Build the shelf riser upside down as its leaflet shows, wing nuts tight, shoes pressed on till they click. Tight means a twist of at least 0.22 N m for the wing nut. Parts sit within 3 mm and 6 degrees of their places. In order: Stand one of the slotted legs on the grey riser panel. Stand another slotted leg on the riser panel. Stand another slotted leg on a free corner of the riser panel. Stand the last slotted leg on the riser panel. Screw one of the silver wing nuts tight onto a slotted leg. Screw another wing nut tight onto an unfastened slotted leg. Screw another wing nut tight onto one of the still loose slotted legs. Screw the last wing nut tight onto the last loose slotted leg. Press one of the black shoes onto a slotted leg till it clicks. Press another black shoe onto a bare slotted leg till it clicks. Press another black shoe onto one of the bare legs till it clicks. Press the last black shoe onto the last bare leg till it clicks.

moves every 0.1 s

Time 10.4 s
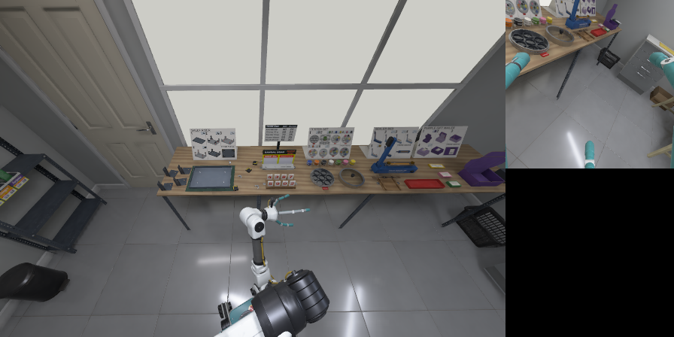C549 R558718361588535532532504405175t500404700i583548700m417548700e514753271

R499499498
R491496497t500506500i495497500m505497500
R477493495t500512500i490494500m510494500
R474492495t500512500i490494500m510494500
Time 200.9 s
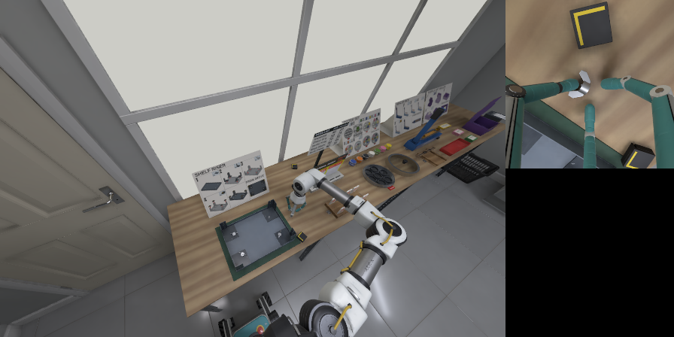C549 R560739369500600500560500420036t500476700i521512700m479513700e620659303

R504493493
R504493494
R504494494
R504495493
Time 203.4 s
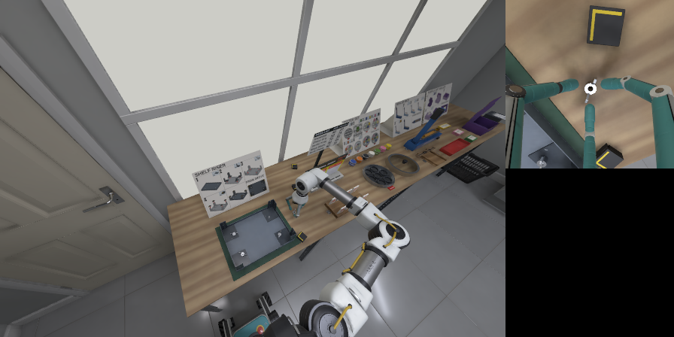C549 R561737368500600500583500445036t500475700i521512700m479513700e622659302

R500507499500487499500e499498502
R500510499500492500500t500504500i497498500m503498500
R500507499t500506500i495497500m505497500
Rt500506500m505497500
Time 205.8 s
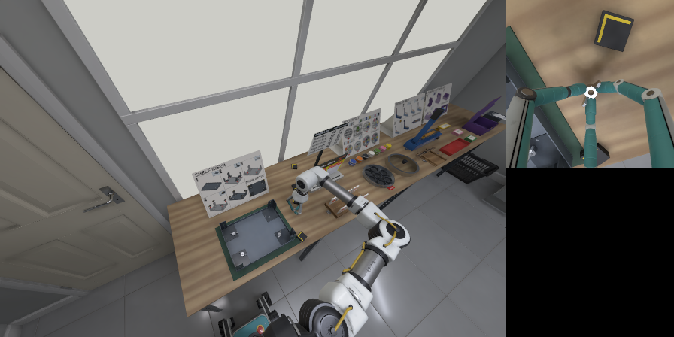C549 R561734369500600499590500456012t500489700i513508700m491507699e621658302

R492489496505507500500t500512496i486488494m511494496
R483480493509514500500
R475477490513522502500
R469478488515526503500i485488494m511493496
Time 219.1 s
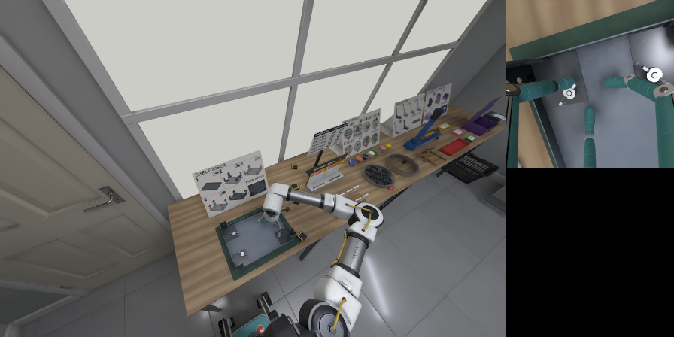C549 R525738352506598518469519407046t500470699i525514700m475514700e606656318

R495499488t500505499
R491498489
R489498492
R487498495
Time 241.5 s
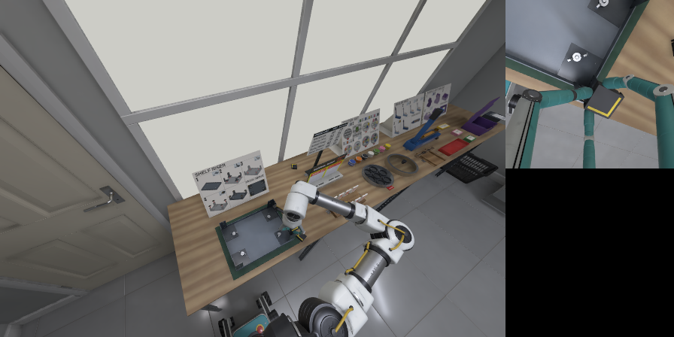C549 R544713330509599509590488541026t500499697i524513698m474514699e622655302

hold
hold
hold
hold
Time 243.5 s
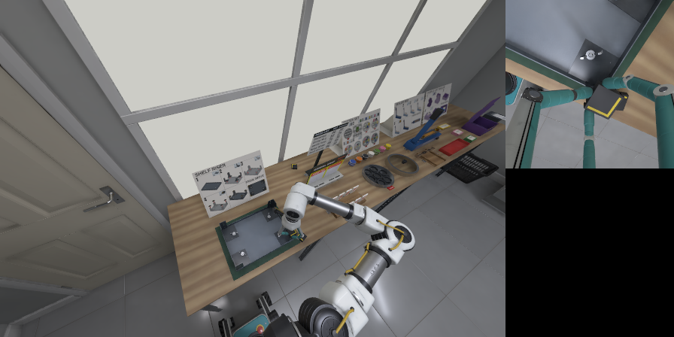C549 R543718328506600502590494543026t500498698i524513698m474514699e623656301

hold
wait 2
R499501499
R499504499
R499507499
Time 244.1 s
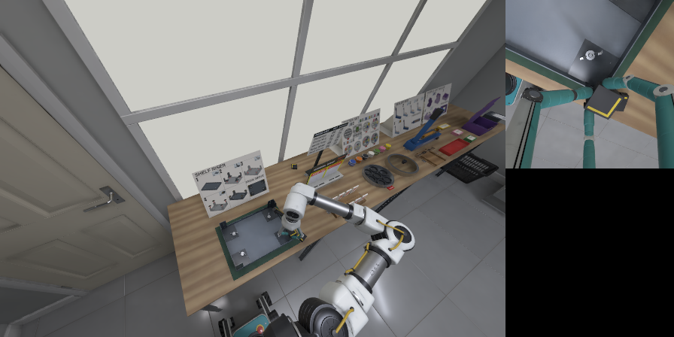C549 R543719328506600502590494543026t500499698i523513698m474514698e623656301

R499508499
R499510499
R500511499t500511495m530488490
R500511499t500515492i475485491m527486491
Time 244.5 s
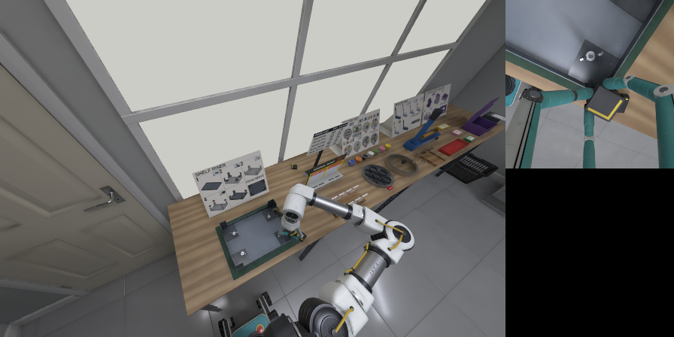C549 R543720329506600503590493543025t500500697i523513698m473514698e623657302

hold
hold
hold
R501504500
R501501500
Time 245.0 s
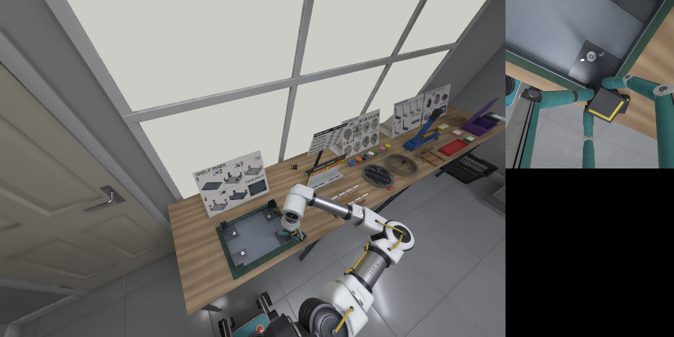C549 R543720329506600502590493543025t500501695i523512698m473513698e623657302

R501498500
R501496499
R501496499
hold
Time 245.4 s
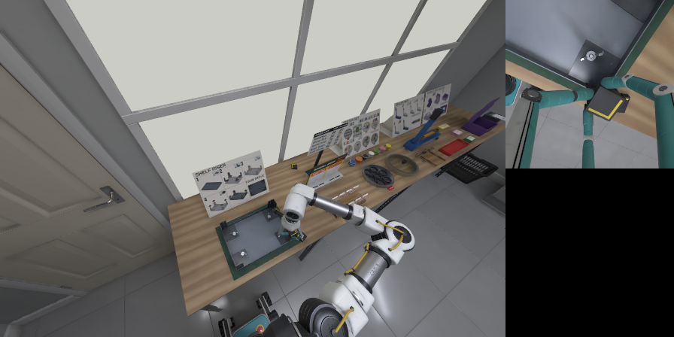C549 R543720328506600502590494543024t500501695i523511698m473512698e623657301

hold
R500499499t500511496i481491495m520491495
R500500499t500504499i493497499m507497499
Rt500499500i501500500m499500500
R500498499t500499500i501500500m499500500
R500484499t500498499i501501499m499501499
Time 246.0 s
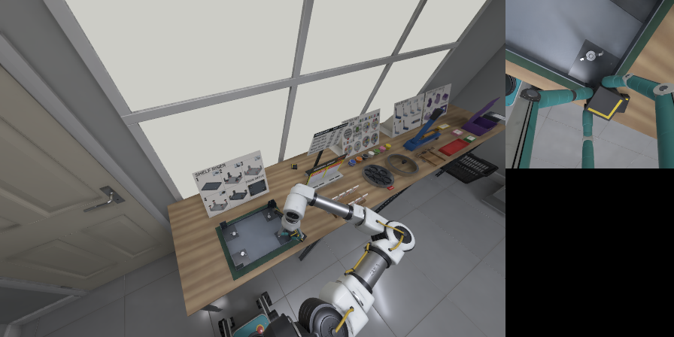C549 R543720328506600502590494543028t500498696i525512698m471513699e623657301

R501468499t500501499i499500499m501500499
R505456499502497500500t500499500i502502500m498502500
R513454498504494500500t500485502i508505501m493506501
R531466497507488499500t500471503i513509501m488509501
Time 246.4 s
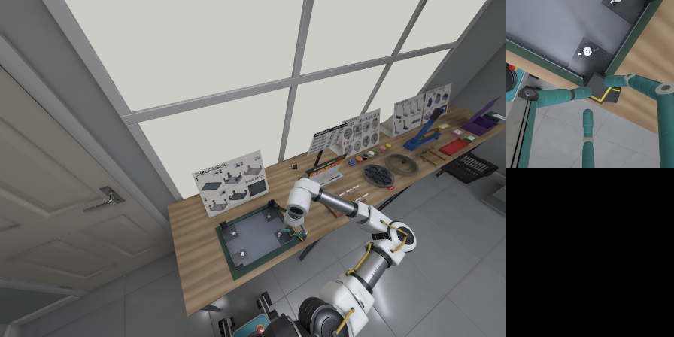C549 R545707328505600504589493546036t500493697i528514698m469515699e624655300

R546483496510482499500t500469503i513510501m487510501
R552505496511481498500i508506501m492506501e537527436
R546521496510483497500t500491500i502502500m498502500
R529534497507489497500t500497500i498499500m502499500
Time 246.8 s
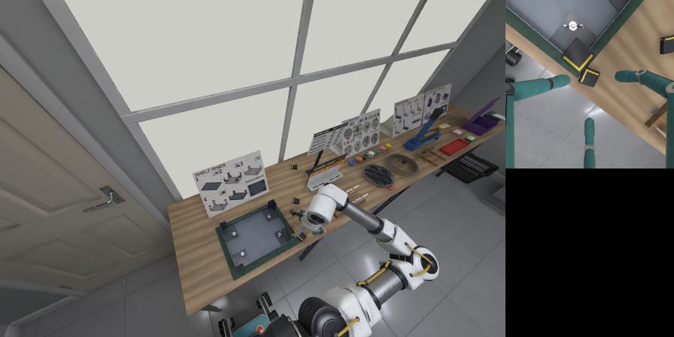C549 R560704328504599516578487561076t500463699i540523699m457524700e635662280

R513541498504493498500i497499500m503498500
R503545498502496499500i496498500m504498500
R500542498i496498500m504498500
R499528498501499500500m504498500
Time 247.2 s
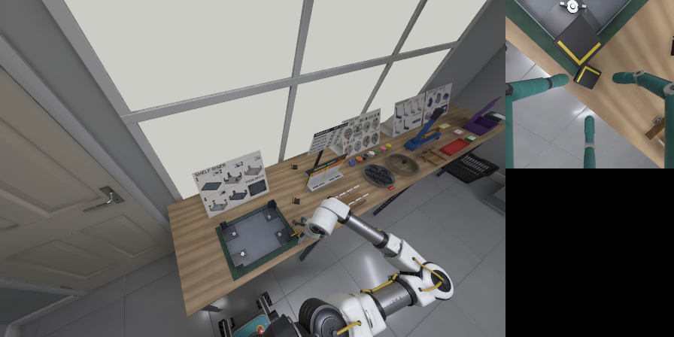C549 R565719328505598522572482567072t500461699i537521699m461522700e638665270

Ri498499500m504498500e502510491
R499502499
Rm502499500e501508495
hold
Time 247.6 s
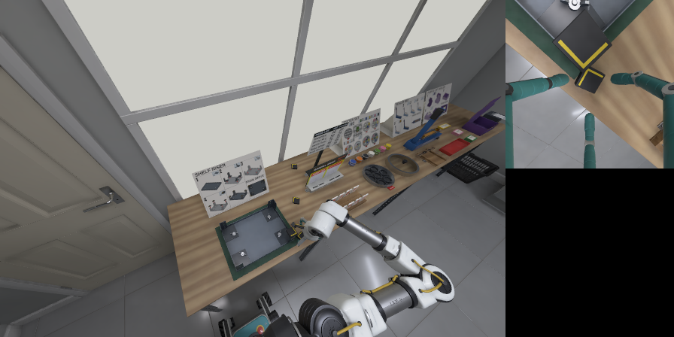C549 R565725328505597522572481567067t500461699i534520699m465520700e639666269

hold
hold
R500508503494500501500
R500517508488500503500
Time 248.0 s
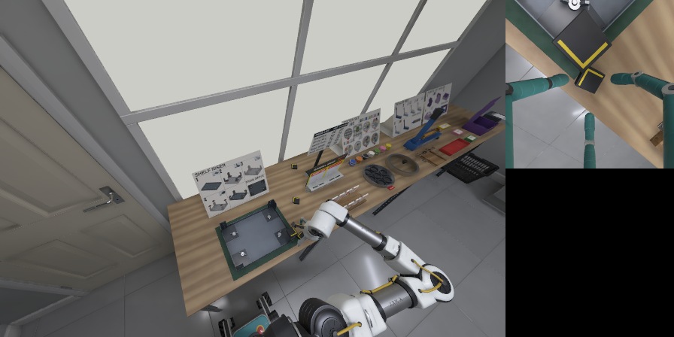C549 R566725328504598521572483567067t500461699i534520699m465520700e638666270

R501524511484500503500
R501524511485500503500
R501520506489499502500
R500517502
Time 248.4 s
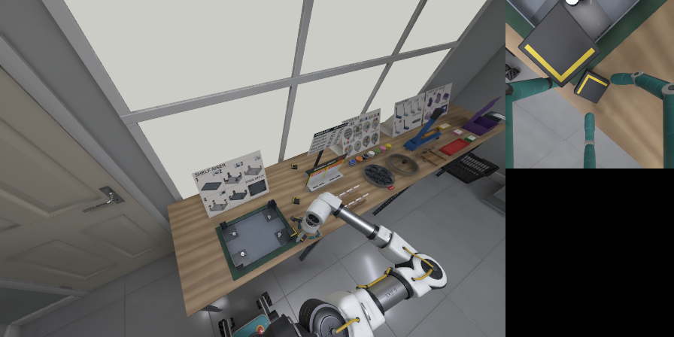C549 R566733331501600503572497569067t500461699i534520699m465520700e636664276

R499515500498500501500
R499513499
R499508499
hold
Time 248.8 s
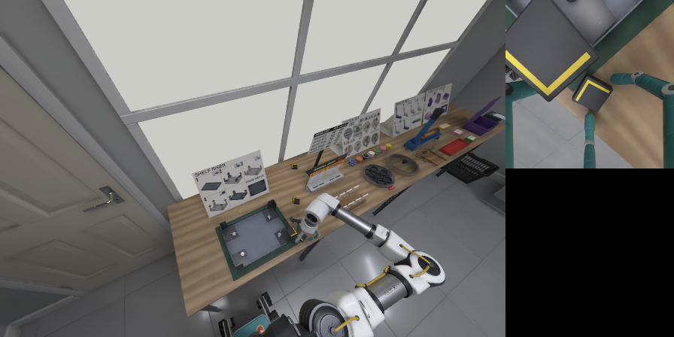C549 R566740331500600500572500570067t500461699i534520699m465520700e636664277

hold
Rt500503500i498499500m503499500
Rt500505500i496498500m505497500
Rt500505500i496498500
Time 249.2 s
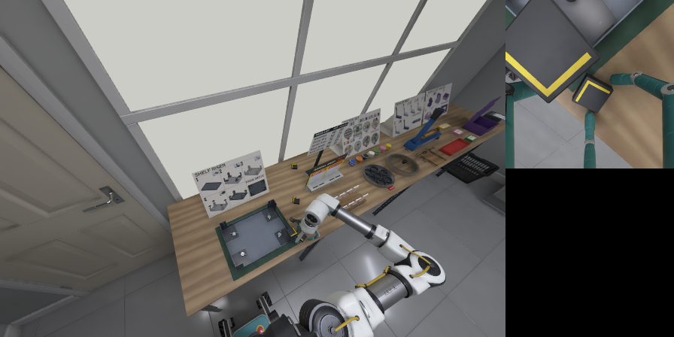C549 R566740331500600500572500570064t500462699i533519699m467519700e636664277

Rt500505500i496498500m505497500
Rt500505500i496497500m505497500
Rt500505500i496497500m505497500
Rt500505500i496497500m505497500
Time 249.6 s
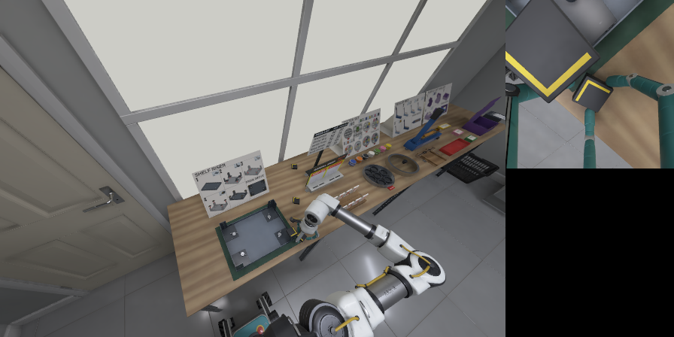C549 R566740331500600500572500570049t500470699i528516700m474515700e636664277

Rt500505500i499500500m501500500
Rt500505500i500501500
Rt500505500
Rt500505500
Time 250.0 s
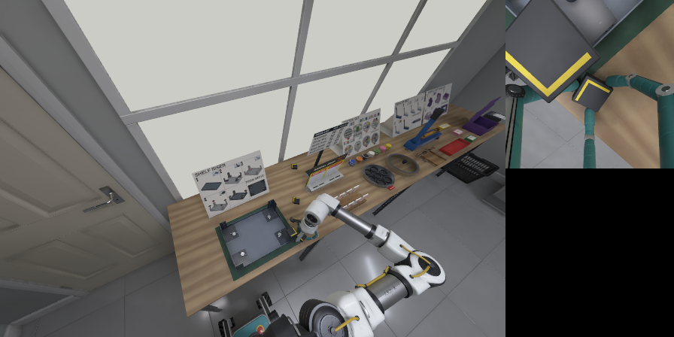C549 R566740331500600500572500570045t500476699i528516700m474515700e636664277

Rt500505500
Rt500506498i489494497m511493497
Rt500513495i479488494m521487493
Rt500519492i471483490m529483489
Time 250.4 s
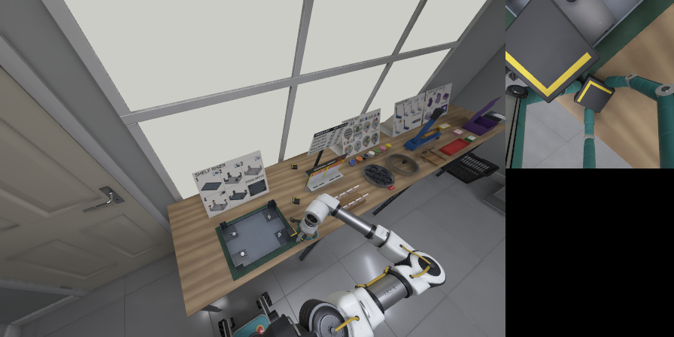C549 R566740331500600500572500570040t500481699i527515699m475514699e636664277

R499493499i472485491m528486490
R499486499t500517494m528486490
R499481499i472485490
R500482498m528486490
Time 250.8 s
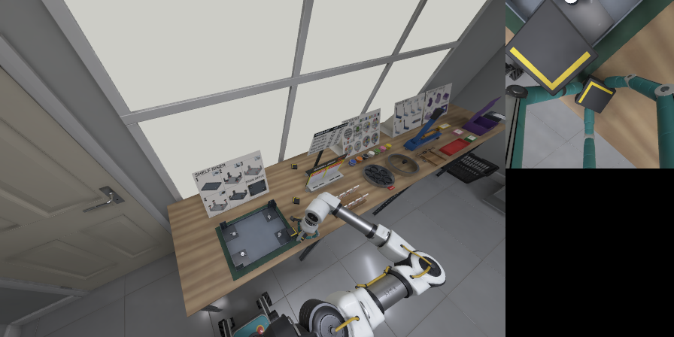C549 R566737331500600500572500570037t500483697i526515699m476513699e636663277

R500487499m529486490
hold
hold
hold
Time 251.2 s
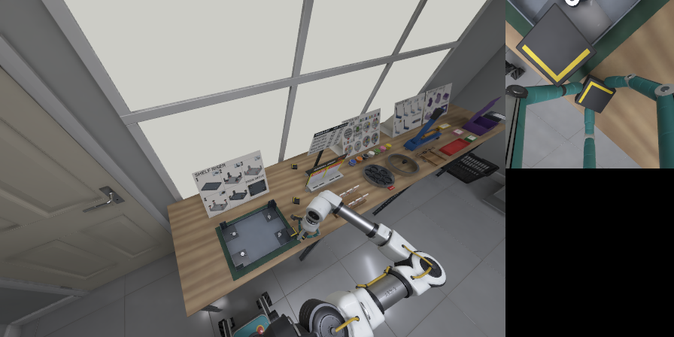C549 R566733331500600500572500570037t500483697i526514699m476513699e636663277

R499483498
R499466498
R499455499
R499453498t500515495i471485490m529486490
